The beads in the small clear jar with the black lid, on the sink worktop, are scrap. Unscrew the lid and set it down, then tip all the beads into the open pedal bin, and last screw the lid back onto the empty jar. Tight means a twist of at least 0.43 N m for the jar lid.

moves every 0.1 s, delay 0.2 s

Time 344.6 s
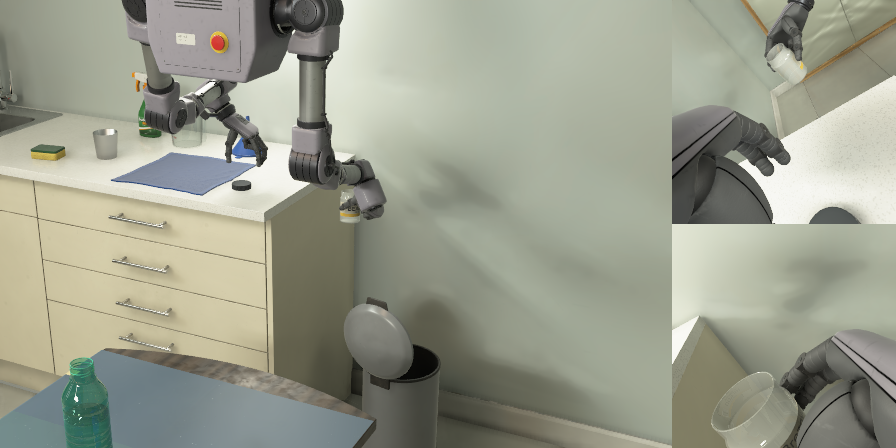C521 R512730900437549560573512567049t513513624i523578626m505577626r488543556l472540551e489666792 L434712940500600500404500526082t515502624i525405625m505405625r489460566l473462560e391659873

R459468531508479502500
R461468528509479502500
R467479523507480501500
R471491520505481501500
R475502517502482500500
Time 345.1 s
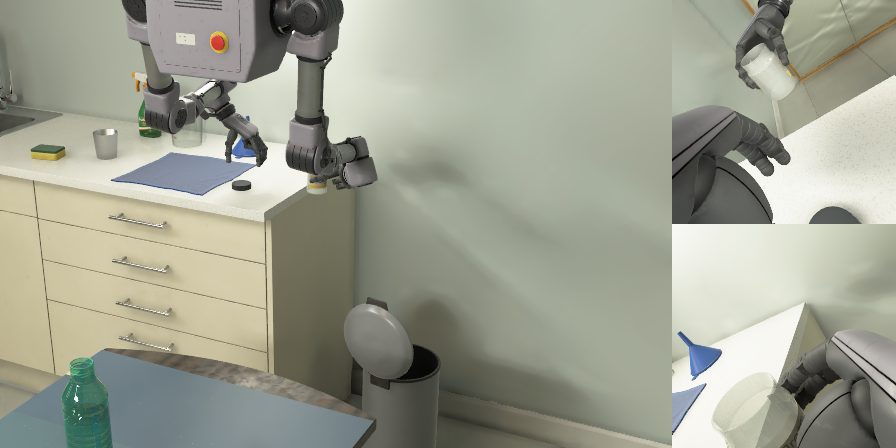C521 R489714916416539538542504590049t513513624i523578626m505577626r488543556l472540551e487665808 L434712940500600500404500526082t515502624i525405625m505405625r489460566l473462560e391659873

R478509515500483500500
R477513515500487500500
R475514515500491500500
R477514511
R482513509499501499500
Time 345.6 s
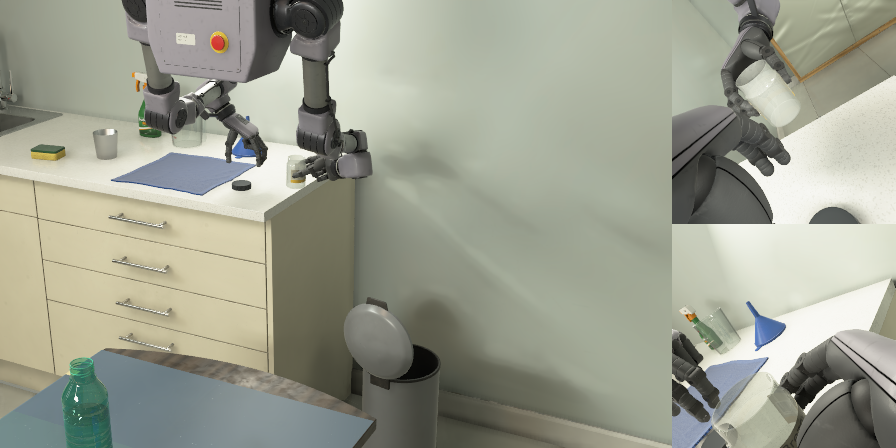C521 R474715924408537511512500599049t513513624i523578626m505577626r488543556l472540551e492658829 L434712940500600500404500526082t515502624i525405625m505405625r489460566l473462560e391660873

R488512505499504499500
R492510502500505500500
R497508501500505500500
R498506500
R499504500500502499500
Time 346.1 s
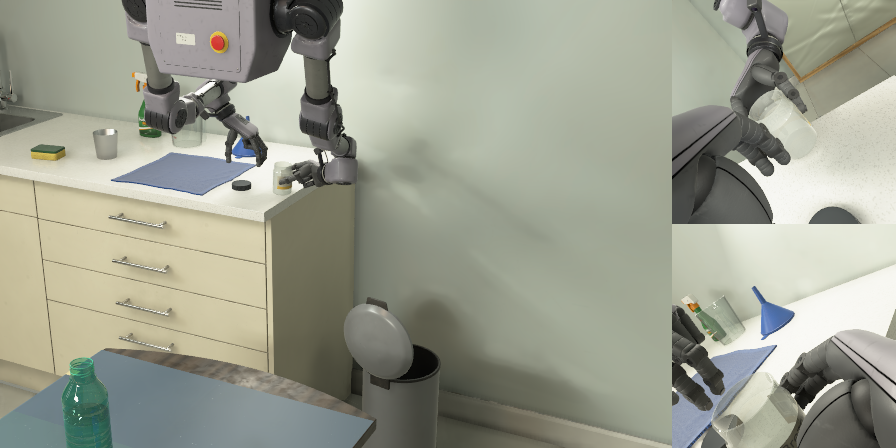C521 R465722928408537512513500599049t513513624i523578626m505577626r488543556l472540551e493653838 L434712940500600500404500526082t515502624i525405625m505405625r489460566l473462560e391659873

hold
hold
hold
L498508499t500498500i500502500m500502500
L496517499t500499500i500501500m500501500
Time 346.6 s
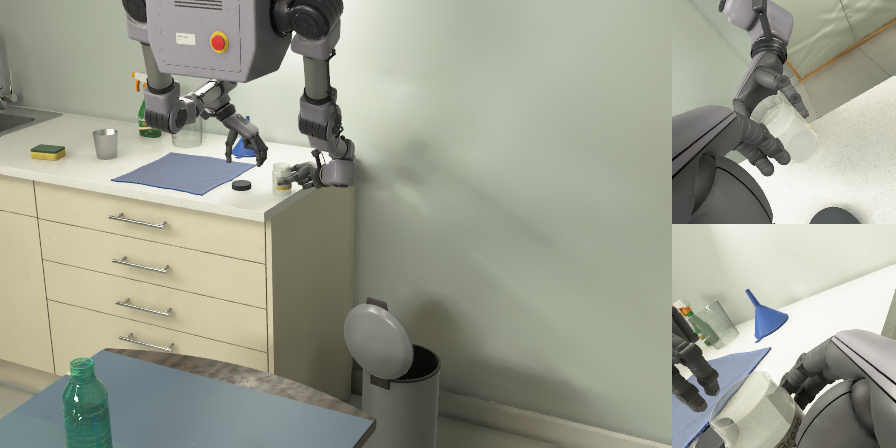C521 R465722929409538515516500599050t515513624i523578626m505577626r488543556l472540551e492653838 L434712940500600500404500526082t515502624i525405625m505405625r489460566l473462560e391659873

L494527499t500491501i500505501m500505500r500499499l500500499
L493532500t500499500i500502500m500502500r500499500l500501500
L494529500t500497500i500504500m500504500l500500501
L496522499t500498500i500501500l500499500
Rt503548484i498475494m500476492 L499515499t501482499i499508500m500510499r500500498l500499498
